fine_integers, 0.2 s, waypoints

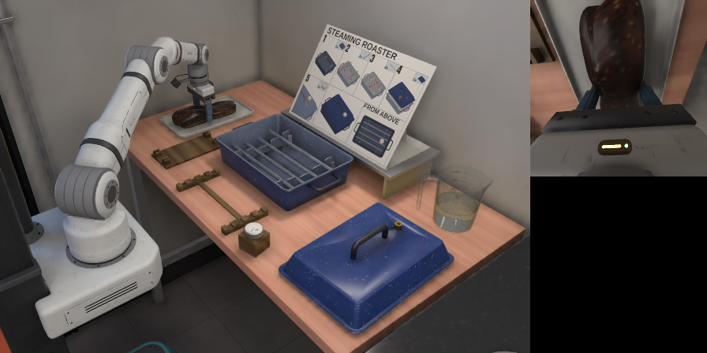R 631 462 882, 3 0 -100, 1 100 0, 67. Base. Camera -194 -1014 1781, 49 66 -57, 80 -60 -2
63127,46207,88205,131,31125,-28,6710,0,0,0

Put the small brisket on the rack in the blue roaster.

63151,46224,88206,129,31127,-20,5604,0,0,0
